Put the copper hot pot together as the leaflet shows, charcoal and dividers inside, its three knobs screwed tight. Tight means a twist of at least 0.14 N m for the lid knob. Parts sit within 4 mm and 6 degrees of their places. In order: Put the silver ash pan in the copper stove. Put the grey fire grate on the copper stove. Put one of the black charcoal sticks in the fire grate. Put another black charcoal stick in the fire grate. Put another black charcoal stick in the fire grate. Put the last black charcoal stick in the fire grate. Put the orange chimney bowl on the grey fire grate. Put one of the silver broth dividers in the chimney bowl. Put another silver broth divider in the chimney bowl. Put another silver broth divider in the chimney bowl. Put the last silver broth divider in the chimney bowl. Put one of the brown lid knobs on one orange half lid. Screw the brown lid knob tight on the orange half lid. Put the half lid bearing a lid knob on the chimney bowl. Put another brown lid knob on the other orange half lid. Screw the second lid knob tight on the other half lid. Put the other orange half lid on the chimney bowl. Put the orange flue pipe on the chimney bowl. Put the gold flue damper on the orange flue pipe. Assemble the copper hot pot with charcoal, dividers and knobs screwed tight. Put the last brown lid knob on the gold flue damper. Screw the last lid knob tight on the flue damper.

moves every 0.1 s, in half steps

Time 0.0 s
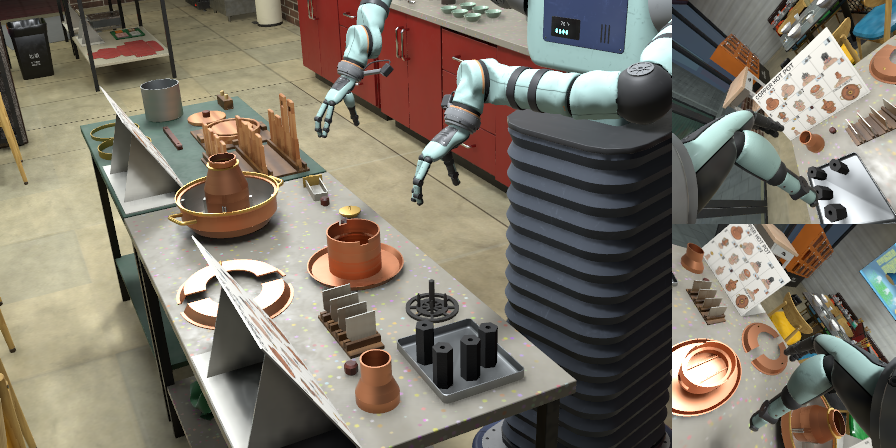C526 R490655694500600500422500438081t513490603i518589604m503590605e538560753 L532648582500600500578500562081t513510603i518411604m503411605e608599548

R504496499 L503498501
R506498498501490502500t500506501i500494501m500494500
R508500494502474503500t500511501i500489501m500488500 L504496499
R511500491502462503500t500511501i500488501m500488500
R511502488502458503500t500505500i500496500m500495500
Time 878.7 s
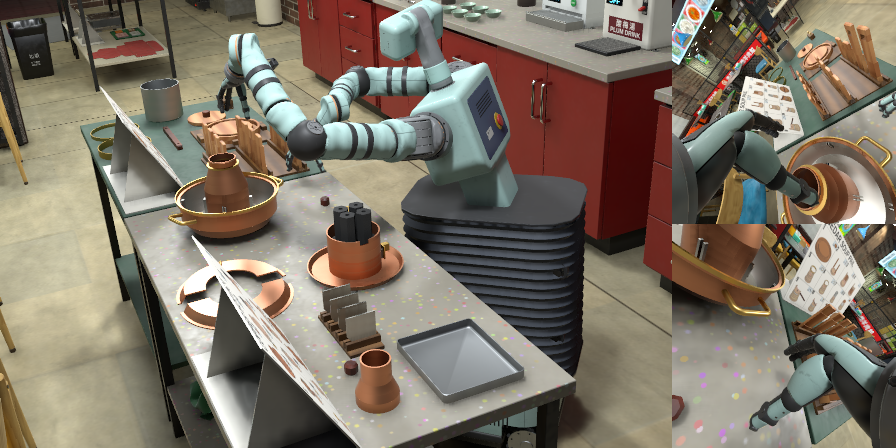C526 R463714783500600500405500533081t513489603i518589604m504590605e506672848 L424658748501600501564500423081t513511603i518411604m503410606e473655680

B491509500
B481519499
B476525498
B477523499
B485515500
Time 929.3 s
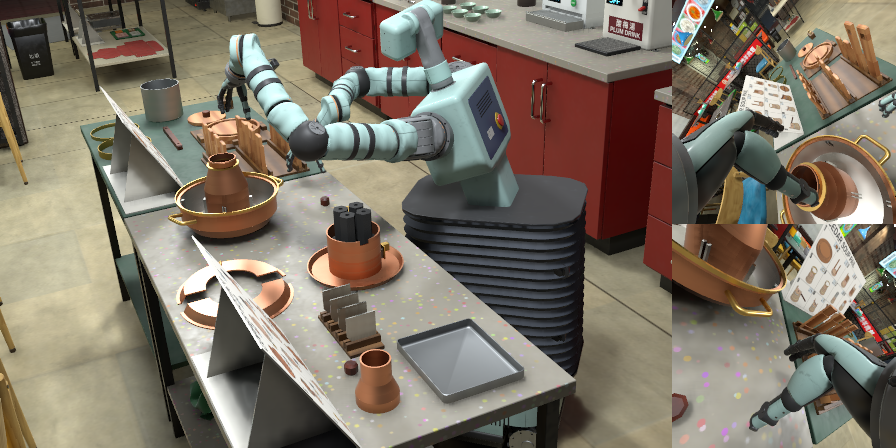C526 R463714782500600500405500532081t513489603i518589604m504590605e506672847 L425658747501600501565500424081t513511603i518411604m503410606e474655679

hold
hold
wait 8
B499501500
B493507500
B483516499
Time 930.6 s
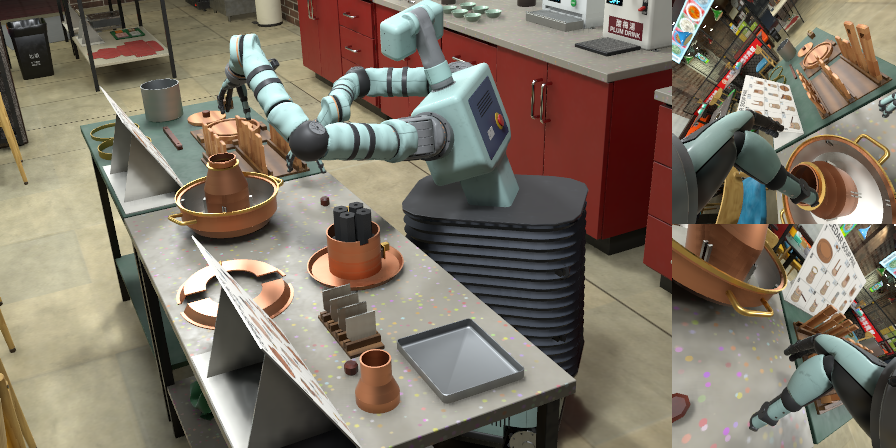C526 R464715782500600499405501532081t513489603i518589604m504590605e507672845 L425659746501600500565500424081t513511603i518411604m503410606e475655677

B476523499
B475524499
B482517500
hold
hold
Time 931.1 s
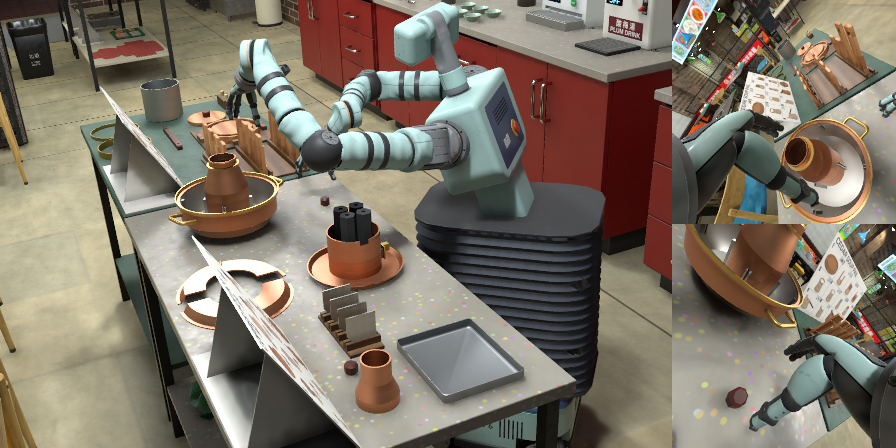C526 R470714767500600501405499532081t513489603i518589604m504590605e512673833 L432658731500600501565501424081t513511603i518411604m503410606e480655665

hold
hold
hold
hold
hold
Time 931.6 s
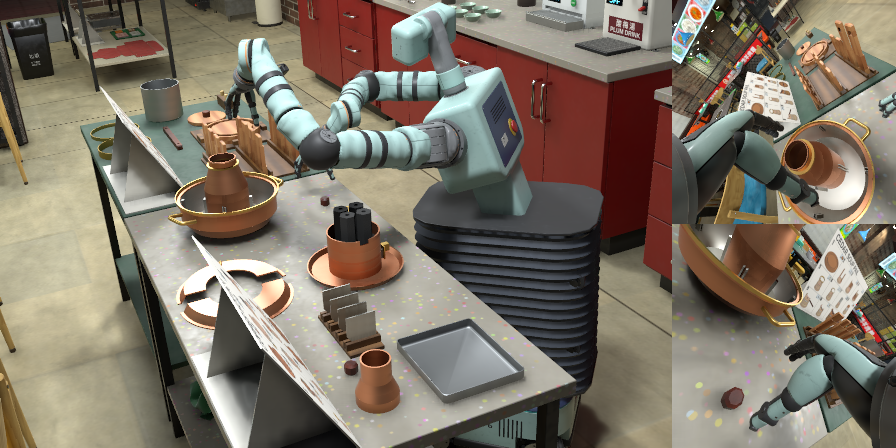C526 R470714768500600500405500532081t513489603i518589604m504590605e512672833 L431658732500600501565500424081t513511603i518411604m503410606e480655665

hold
hold
hold
hold
hold
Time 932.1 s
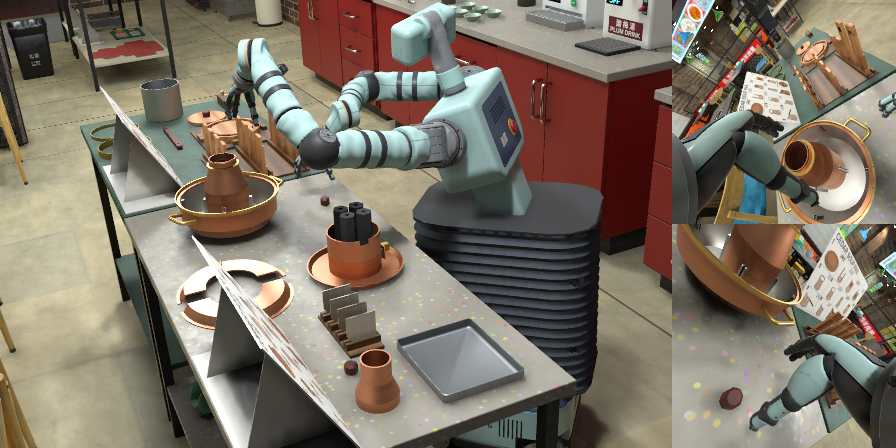C526 R470714769500600500405500532081t513489603i518589604m504590605e512672833 L431658733501600501565500424081t513511603i518411604m503410606e480655665

hold
B504496500
B514486500
B523477499
B526474499
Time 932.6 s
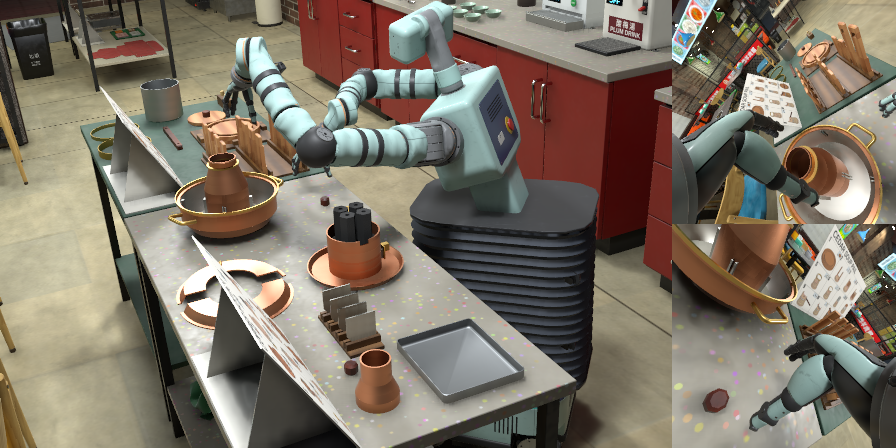C526 R467714775500600500405500532081t513489603i518589604m504590605e509673841 L428658740500600501565501424081t513511603i518411604m503410606e477655673

B521479499
B511489500
hold
hold
hold
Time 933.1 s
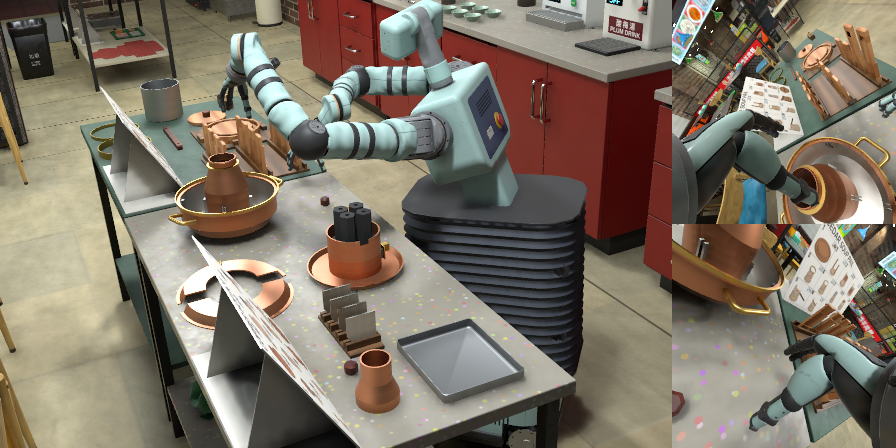C526 R464714783500600500405500532081t513489603i518589604m504590605e506672848 L426658747500600501564501424081t513511603i518411604m503410606e474655680

hold
hold
hold
hold
hold
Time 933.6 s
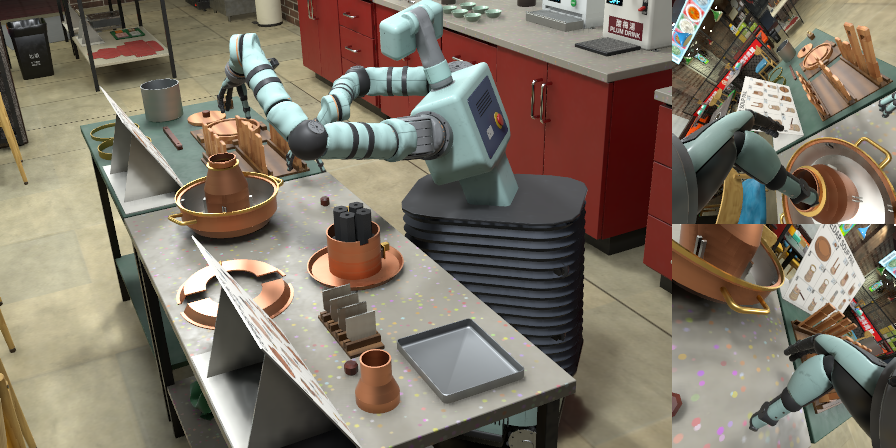C526 R463714784500600500405500532081t513489603i518589604m504590605e506672848 L425658749501600500564500423081t513511603i518411604m503410606e474655680

hold
hold
hold
hold
hold
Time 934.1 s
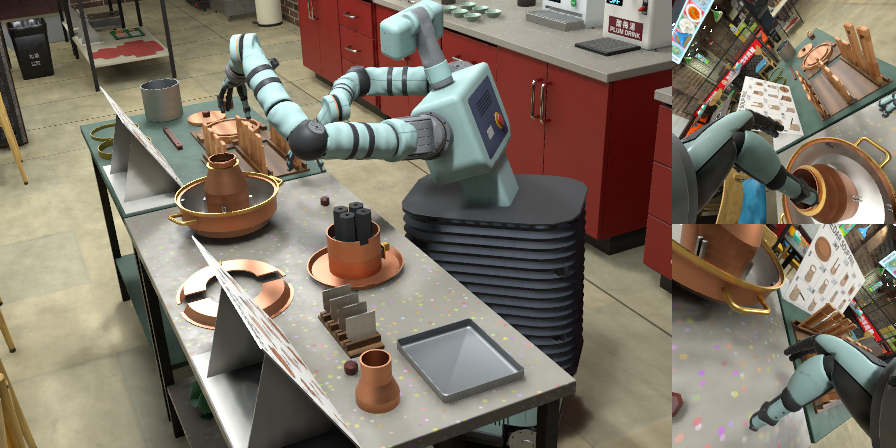C526 R464714784500600500405500532081t513489603i518589604m504590605e506672848 L425658748501600501564500424081t513511603i518411604m503410606e474655680

hold
hold
hold
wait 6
B496504500
B486514500
